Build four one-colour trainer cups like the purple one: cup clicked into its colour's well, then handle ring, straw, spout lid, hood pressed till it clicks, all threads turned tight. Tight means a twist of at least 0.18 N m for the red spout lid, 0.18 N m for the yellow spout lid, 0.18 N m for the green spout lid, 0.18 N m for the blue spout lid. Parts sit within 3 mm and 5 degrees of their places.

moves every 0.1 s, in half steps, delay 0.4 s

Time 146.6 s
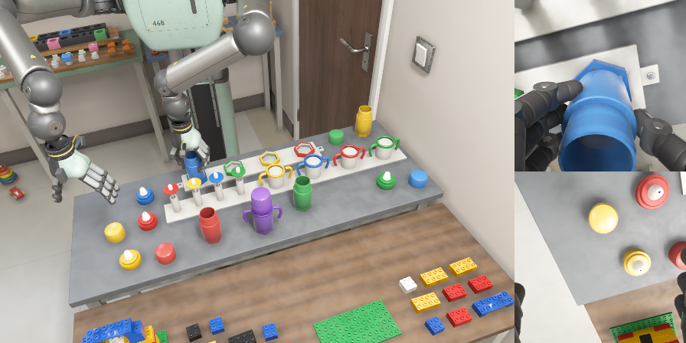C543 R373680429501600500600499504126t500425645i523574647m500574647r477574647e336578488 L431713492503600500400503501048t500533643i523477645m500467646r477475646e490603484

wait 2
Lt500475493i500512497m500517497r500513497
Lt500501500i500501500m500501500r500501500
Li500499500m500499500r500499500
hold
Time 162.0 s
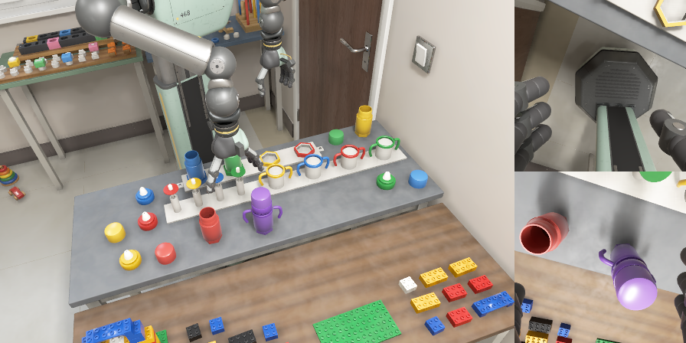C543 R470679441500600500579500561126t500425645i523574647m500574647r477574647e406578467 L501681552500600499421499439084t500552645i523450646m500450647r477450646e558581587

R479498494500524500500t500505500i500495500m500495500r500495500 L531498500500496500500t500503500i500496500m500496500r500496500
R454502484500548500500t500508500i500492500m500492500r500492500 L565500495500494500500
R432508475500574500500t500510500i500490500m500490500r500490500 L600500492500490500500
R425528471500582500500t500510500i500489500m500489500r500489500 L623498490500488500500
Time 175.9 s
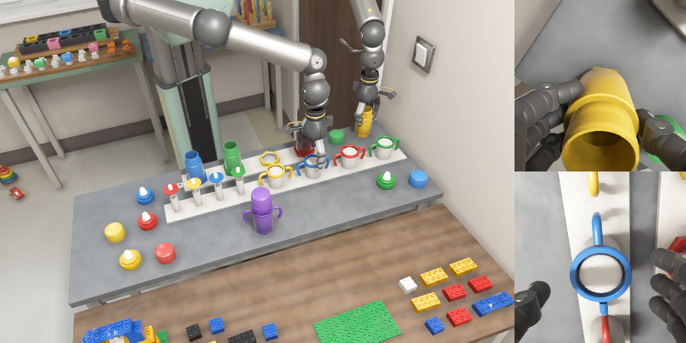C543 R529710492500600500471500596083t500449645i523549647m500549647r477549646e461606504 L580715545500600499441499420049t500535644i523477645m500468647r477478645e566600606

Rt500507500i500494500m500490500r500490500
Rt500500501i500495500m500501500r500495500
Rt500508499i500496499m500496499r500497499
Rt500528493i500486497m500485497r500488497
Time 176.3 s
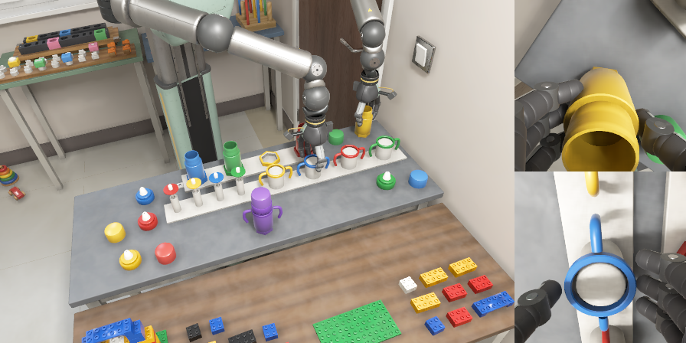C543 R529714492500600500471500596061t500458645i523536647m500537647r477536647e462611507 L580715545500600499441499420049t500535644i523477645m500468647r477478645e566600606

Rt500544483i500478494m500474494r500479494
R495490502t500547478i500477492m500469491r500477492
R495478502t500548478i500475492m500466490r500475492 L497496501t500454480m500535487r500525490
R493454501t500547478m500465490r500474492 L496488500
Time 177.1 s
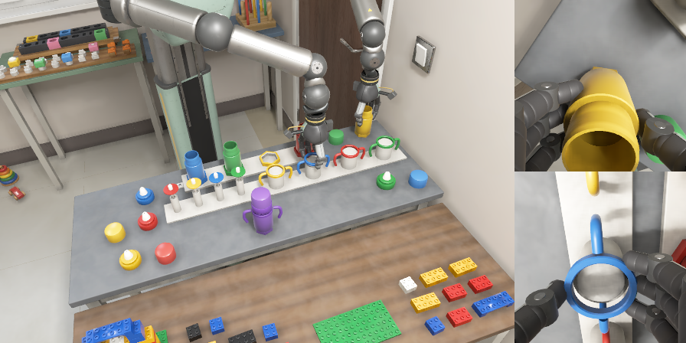C543 R529712492500600500471500596054t500464644i523527646m500536647r477527646e461609506 L580714545500600499441499420049t500535644i523478645m500468647r477478645e566600606

R394408503 L400398463
R378422502e400438428 L387394457502504501500
R369440502e396430444 L381396456502504501500e480438450
R362464503e394444452 L379414455500504500500e470432436
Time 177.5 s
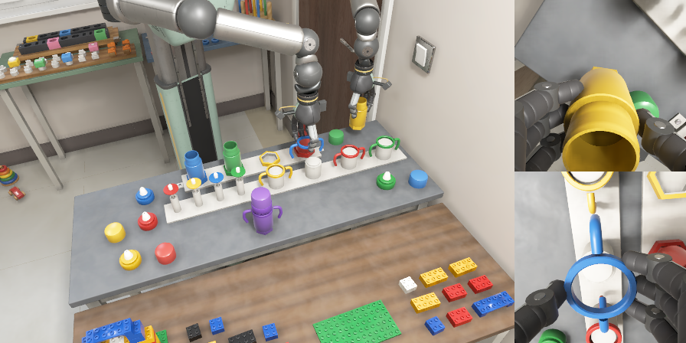C543 R521692492500600500471500596054t500464644i523527646m500536647r477527646e453595493 L572701542500600498441499420049t500535644i523478645m500468647r477478645e566595607

R361484505e394474456 L378438457e465450427
R363496505e393492460 L378468457502502501500e464478420
R364500504e391498468 L377494454501504503500e455480411
R367502503e387500475 L379526455e447492404
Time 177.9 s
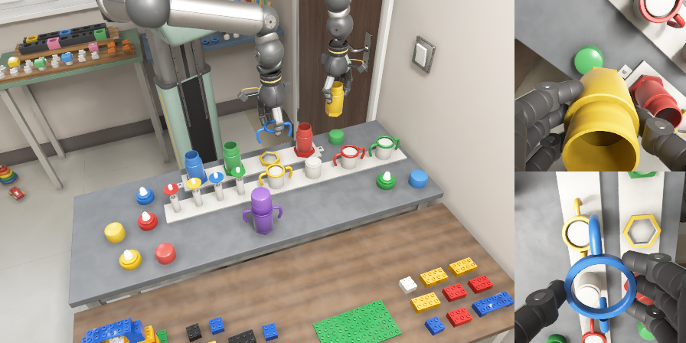C543 R495676492501600499471501596054t500464644i523526646m500536647r477527646e430579477 L547679532500600498438499421049t500535644i523478645m500468647r477478645e563583602

R369500504 L383552457500504500500e445522399
R369506506 L387580462e444556398
R377518505 L396598466e442574406
R403542505 L425600476499502502500e455584433
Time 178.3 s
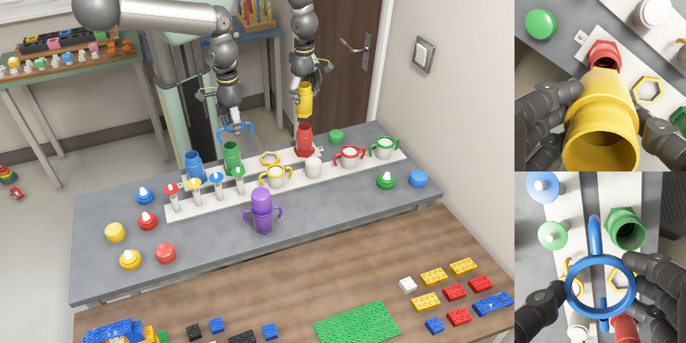C543 R465676492501600499471501596054t500464644i523526646m500536647r477527646e405575468 L521674522500600499436499423049t500535644i523478645m500468647r477478645e555575585

R433562504501498503500 L457590487
R466574505e476562490 L486566497
R489574504e498560490 L499540502
R498554504e508536493 L503516504
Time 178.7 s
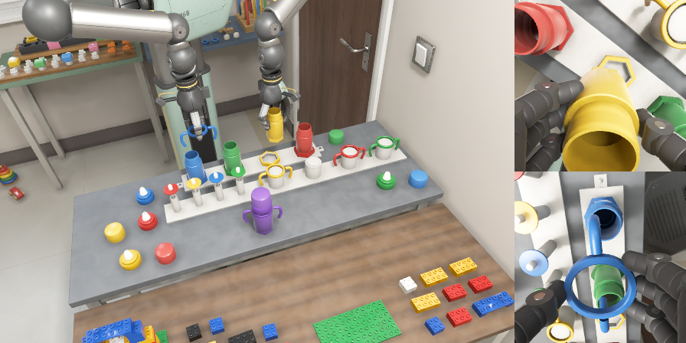C543 R438679493501600499471501596054t500464644i523526646m500535647r477527646e379577466 L497693513500600500435500424049t500535644i523478645m500468647r477478645e542584563

R498530504e511516496
R498512504
hold
hold
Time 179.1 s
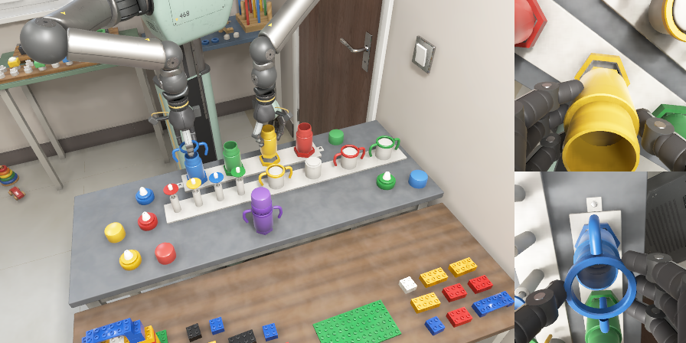C543 R431695493499600500470500595054t500464644i523526646m500535647r477527646e372589464 L493706512499600500435500424049t500535644i523478645m500468647r477478645e538596557

hold
hold
R501498503
R503498504
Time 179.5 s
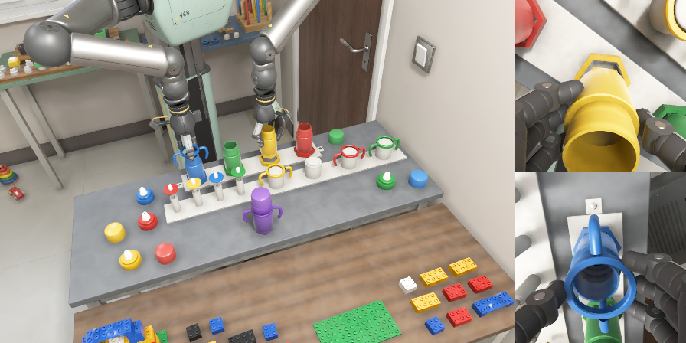C543 R430698493500600500470500595054t500464644i523526646m500535647r477527646e373592464 L493706512499600500435499424049t500535644i523478645m500468647r477478645e538596557

R504498504 L501498503
R505498503
L503498504
hold
R500498504
hold
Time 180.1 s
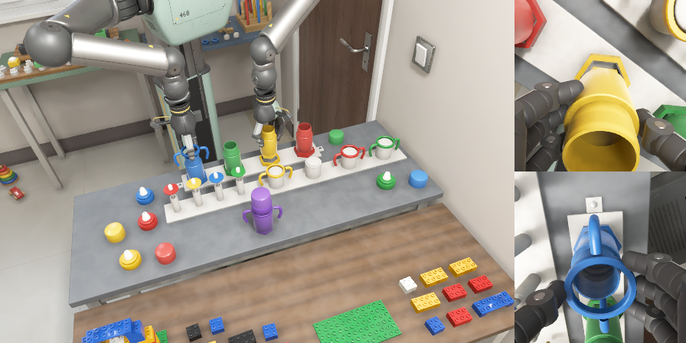C543 R431698493500600500470500595054t500464644i523526646m500535647r477527646e374591464 L493706512499600500435499424049t500535644i523478645m500468647r477478645e538596557

R499502502500502500500 L497502501501500498500
R497506496502502501500 L497506496504500497500
R497516496502502501500 L499514497
R500526500m500465489r500473490 L499520502
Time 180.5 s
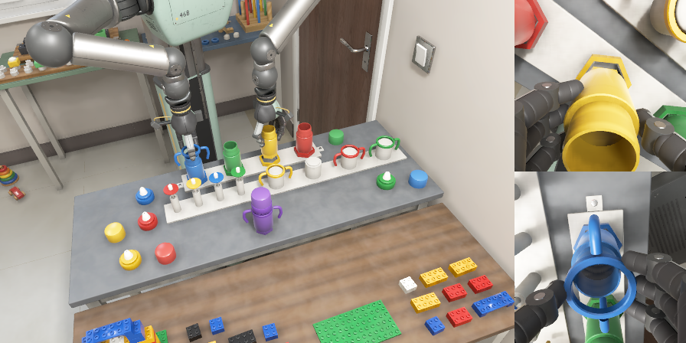C543 R431698493500600500470500595054t500464644i523526646m500535647r477527646e374591464 L494706512499600500435499424049t500535644i523478645m500468647r477478645e538596557

R501530503 L498522504
R501528503 L501520503
R499522502 L501520503
R499514502 L501518503
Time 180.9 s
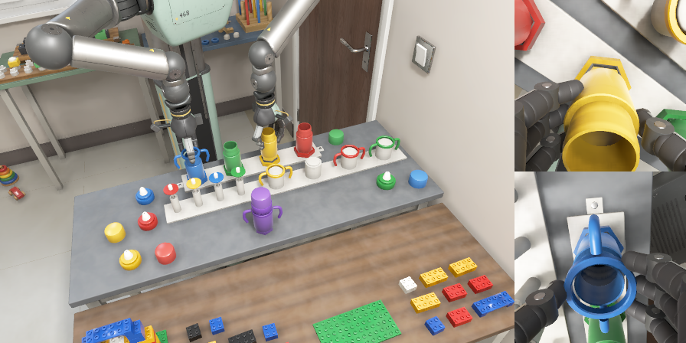C543 R431701492499600501472499596054t500464644i523526646m500535647r477527646e374593464 L493708511501600502435502424049t500535644i523478645m500468647r477478645e536597555

R499506502 L500522504
L501528503t500453477m500532490r500523491
L501530503
L501532503
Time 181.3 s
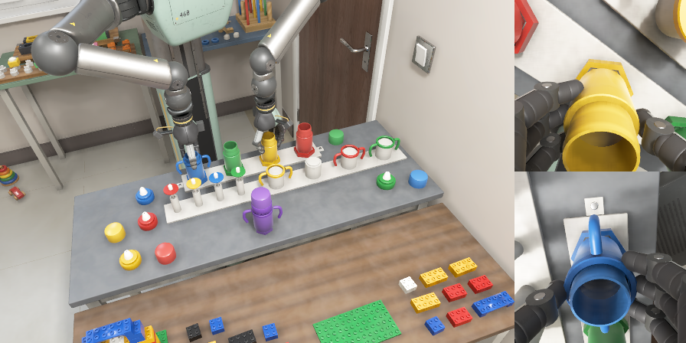C543 R431707492499600501472499596054t500464644i523526646m500535647r477527646e375597463 L493712511501600501435501424049t500535644i523478645m500468646r477478645e535601555

L501528503
L500522504
L502514505
L502508505
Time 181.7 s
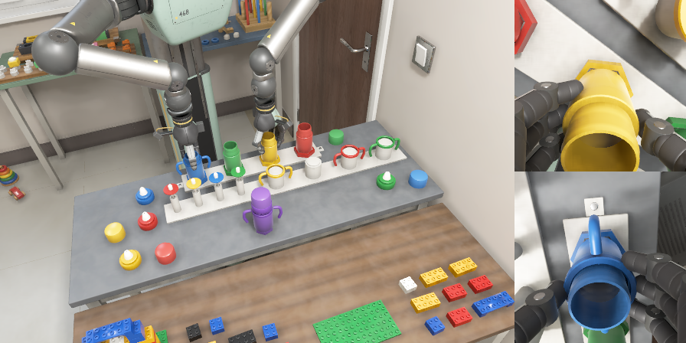C543 R431707492499600501472499596054t500464644i523526646m500535647r477527646e376597463 L493713511501600501435501424049t500534643i523477645m500468646r477478645e535601555

L500506504
L500506504
hold
hold
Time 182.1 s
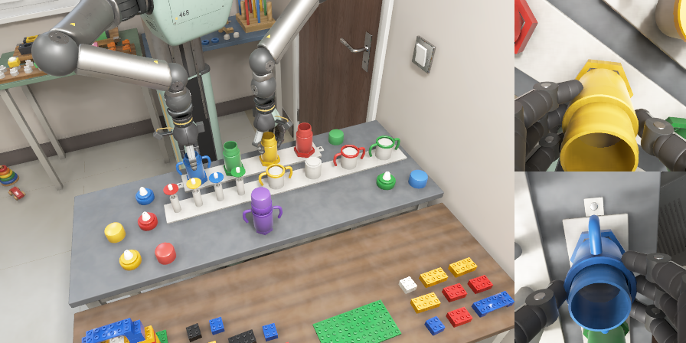C543 R431707492499600501472499596054t500464644i523526646m500535647r477527646e376597463 L493713511501600501435502424049t500534643i523477645m500467646r477477645e535601555

L500500504
L500496504
hold
L500494504
hold
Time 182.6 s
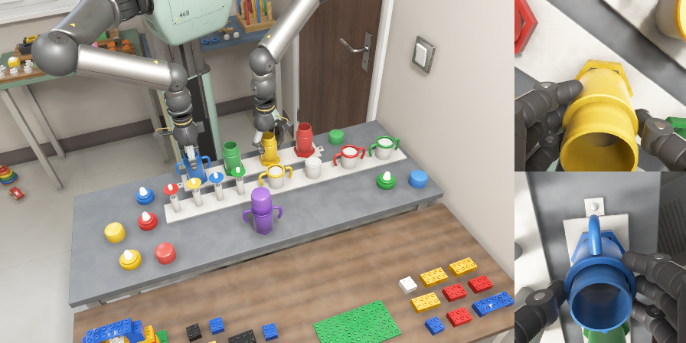C543 R431707492499600501472499596054t500464644i523526646m500535647r477527646e375597463 L493713511501600502435502424049t500534643i523477645m500467646r477477645e535601555

hold
Rt500526493i500488497m500482496r500486496 Lt500475493i500513497m500517497r500513497
R500500504t500501500i500499500m500499500r500499500 Lt500501500i500501500m500501500r500501500
Rt500499500i500501500m500501500r500501500 Li500499500m500499500r500499500
L501496503
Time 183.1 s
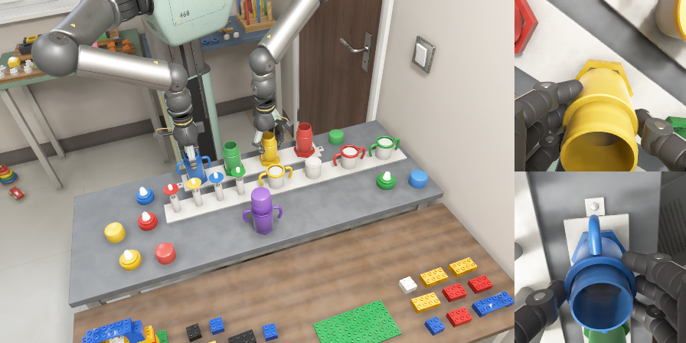C543 R431707492499600501472499596054t500464644i523526646m500535647r477527646e375597463 L493712511501600502435502424049t500534643i523477646m500467647r477477645e535601555

Rt500501500m500501500r500501500 Lt500499500i500499500m500499500r500499500
R499498502t500501500i500501500m500501500r500501500 L501496503t500499500i500499500m500499500r500499500
R499492502t500496500i500505500m500505500r500505500 L501490503t500503500i500495500m500495500r500495500
R501484503t500492500i500514500m500509500r500514500 L501478503t500508501i500486500m500492500r500485500
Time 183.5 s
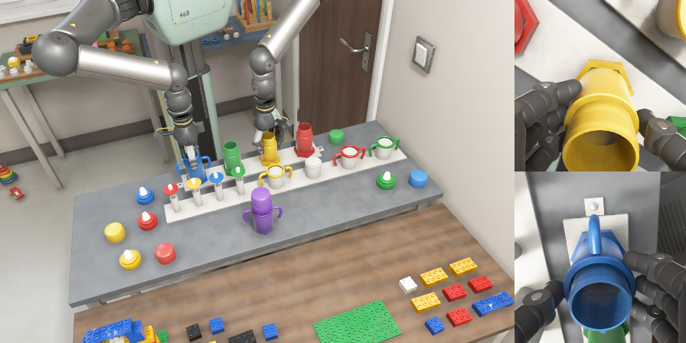C543 R431707492499600501472499596058t500461644i523528646m500537647r477529646e375597463 L493712511501600502435502424054t500537644i523476646m500466647r477476646e535601555

R501464503t500487500i500519500m500510500r500519500 L501456503t500514501i500480500m500490500r500481500
R501448503t500488501i500517500m500510500r500516500 L501436503t500513501i500482500m500489500r500482500
R501440503498500499500i500511500m500507500r500510500e491462504 L501424498500496500500t500512500i500486500m500489499r500486500
R500442504t500496500 L501426489500486500500t500507500i500492500m500493499r500491500
R501458503498500499500t500499500m500501500 L505446467500464500500t500503500m500497500
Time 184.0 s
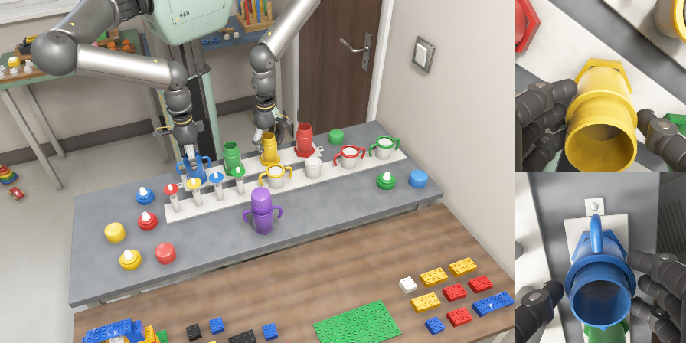C543 R431706492499600501472499596065t500458644i523533646m500542647r477534646e375597463 L493710511501600502435502424060t500540644i523470646m500462647r477470646e536599555

R501478503 L511470443498442499500
R499492502m500499500 L512490421498422499500t500499500
L512506412498410499500e452510462
L512526419497414501500t500499500e446518460
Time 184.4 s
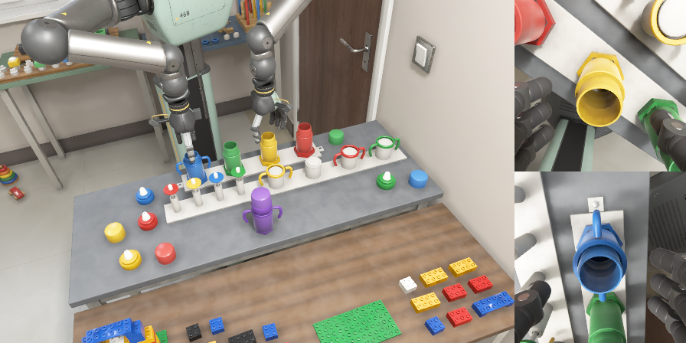C543 R431694492500600500471500596086t500448645i523550646m500551647r477550647e372589464 L493695510501600501439501421086t500553645i523451647m500450647r477451646e537590557

L510542431496428500500
L508560457498452499500
L505568480498476499500
L503548495498492499500
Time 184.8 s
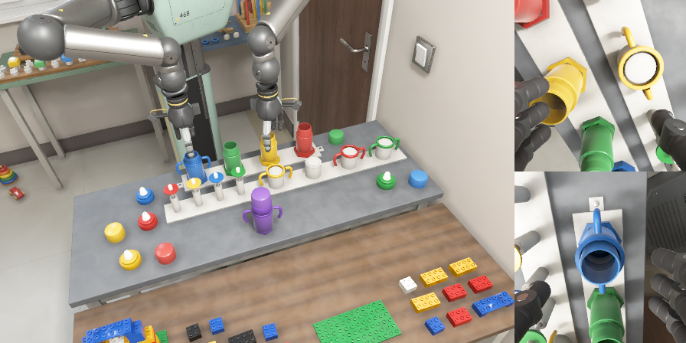C543 R431691492500600500471500596085t500448645i523550646m500551647r477550647e371588465 L496692493500600501491501400086t500553645i523450647m500449647r477449646e530591551

L501528503
L500510504498500499500
R501498503
hold
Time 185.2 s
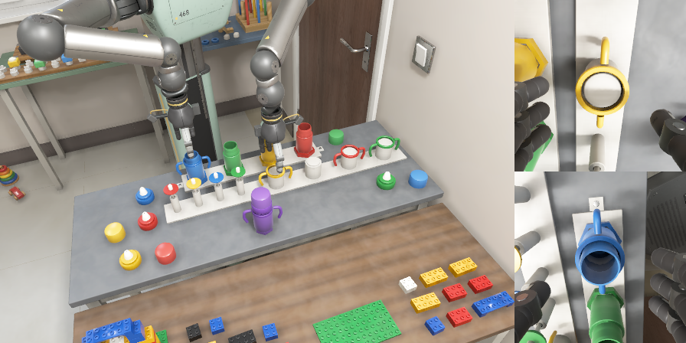C543 R431691492500600500471500596085t500448645i523550646m500551647r477550647e371588465 L498704482500600500529500404086t500553645i523450647m500449647r477449646e521601545

R501498503
R500496500t500502500i500498500m500499500r500498500 L499500502t500498500i500502500m500501500r500502500
R502488492t500505500i500494500m500496500r500495500 L499510502t500495500i500505500m500504500r500506500
R505482476498498499500t500509500i500491500m500492500r500491500 L500520504500502500500t500491500i500509500m500508500r500509500
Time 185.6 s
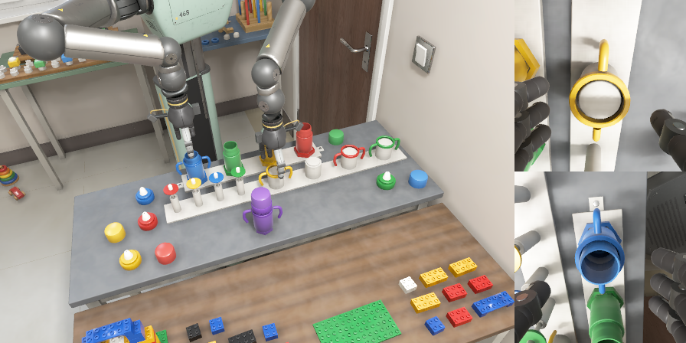C543 R431691492500600500471500596085t500448645i523550646m500551647r477550647e371587465 L498708482500600500530499405086t500553645i523450647m500449647r477449646e521604545

R513486444500496500500t500511500i500489500m500490500r500489500 L500526504t500489500i500511500m500510500r500511500
R517496412500494500500t500509500i500489500m500489500r500488500 L501526503t500491500i500511500m500511500r500512500
R519516400500492500500t500507500i500488500m500488500r500488500 L501518503t500493500i500511500m500512500r500512500
R517532403499492502500t500506500i500488500m500488500r500488500 L501510503t500495500i500511500m500512500r500511500
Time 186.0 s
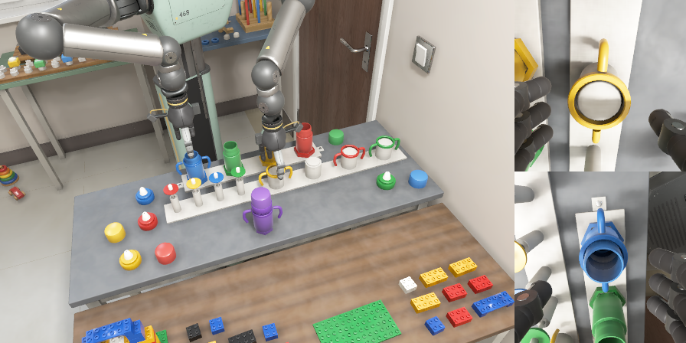C543 R431690490500600500471500596081t500450645i523547646m500549647r477547647e371587465 L498710482500600500530499405082t500550645i523452647m500451647r477453646e520605545

R512534432t500507500i500488500m500488500r500488500e521510495 Lt500493500i500505500m500506500r500505500
R506524465498498499500t500510500i500495500m500489500r500495500e517506497 Lt500501500i500505500m500499500r500504500
R504510488t500511500i500495500m500494500r500495500 Lt500498500i500500499m500503499r500499500
Rt500502500i500499500m500499500r500499500 Lt500495500i500501500m500505499r500501500
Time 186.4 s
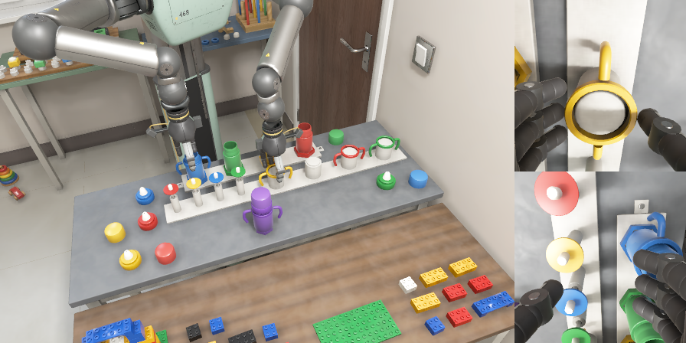C543 R435691471500600500466500594058t500460645i523534647m500536647r477534647e369587465 L498714482500600500529500404059t500541645i523465647m500464647r477466646e519608545

Rt500503499i500496499m500497499r500495499 Lt500491499i500502500m500507499r500502500
Rt500502500i500499500m500498500r500499500 L499498502
Rt500505500i500498500r500499500 Lt500491498i500504499m500508499r500504499
Rt500505500 Lt500491499i500504499m500510499
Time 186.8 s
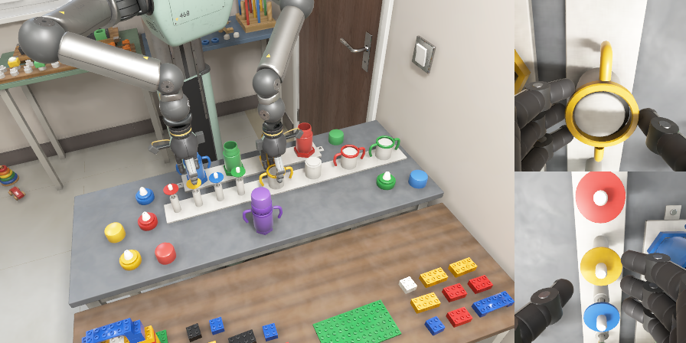C543 R436696463500600500465500594038t500469645i523526647m500525647r477525647e371589465 L498715482500600500529499404058t500540645i523470646m500464647r477470646e519609545

Rt500501500i500501500
Rt500503499i500498500m500498499r500497500
R499500502t500502500i500499500m500498500r500499500 L501496503
R499508502t500505500i500496500m500495500r500496500 L501490503
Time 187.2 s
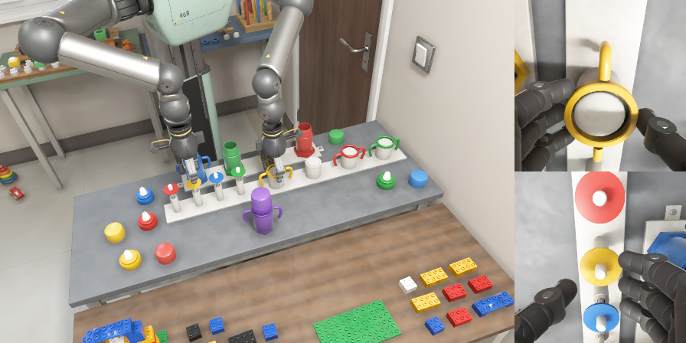C543 R436696463500600500465500594034t500472645i523524646m500523647r477523646e371589465 L498715482500600500529499404056t500538645i523471646m500464647r477472646e519609545

R499518502i500496500m500495500r500496500 L501478503
R501522503t500504500i500496500m500495500r500495500 L500456504
R500522504t500505500i500496500m500495500r500495500 L500434509
R500516504i500496500m500495500r500495500 L498422526
R498508504t500504500i500496500m500495500r500495500 L494422548
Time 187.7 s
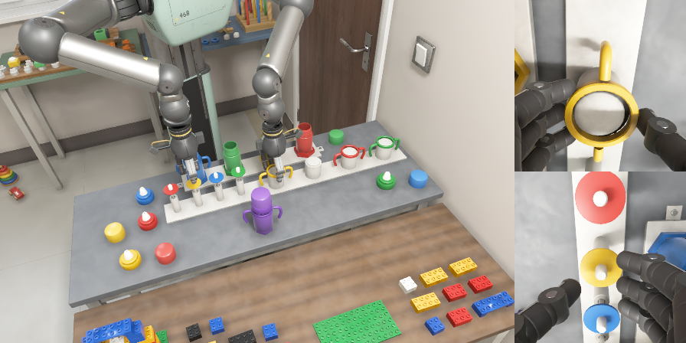C543 R436697463500600500465500594028t500475645i523522646m500521647r477522646e371589465 L498714482500600500529499404056t500538645i523471646m500465647r477473646e519608545

Rt500504500i500496500m500495500r500495500 L488440577e552456535
Rt500504500i500496500m500495500r500495500 L484462599e552454539
Rt500504500i500496500m500495500r500495500 L483482601e547464539
Rt500502500i500496500m500499499r500495500 L485496589e536486531
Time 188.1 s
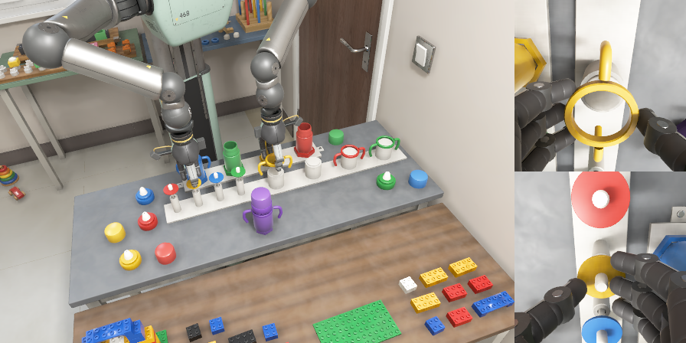C543 R436702463500600500465500594017t500480645i523517646m500515647r477516646e373592464 L498701484501600499529499404056t500538645i523471646m500465647r477473646e524600547

Rt500499500i500496500m500500499r500495500 L489512562
Ri500496500r500495500 L496522531
Ri500495500 L497526514
Ri500495500 L499522506
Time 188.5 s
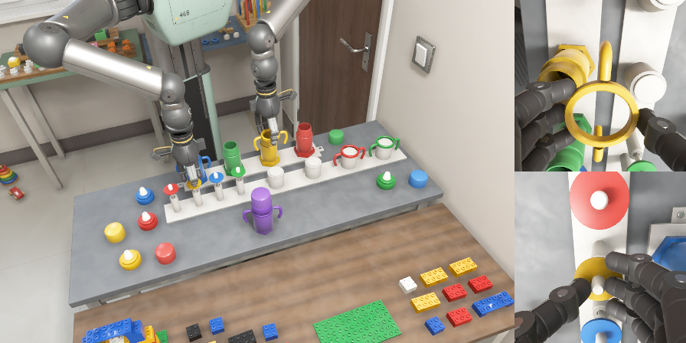C543 R436702463500600500465500594009t500483645i523513646m500511647r477510647e373592464 L494692503501600499529499404056t500538645i523471646m500465647r477473646e536590556

R501498503t500502500i500501500 L499512502
Rt500505498i500500499m500497499r500498499
Rt500508497i500499498m500496498r500497498 L501498503
Rt500508497i500497499m500495498r500497498
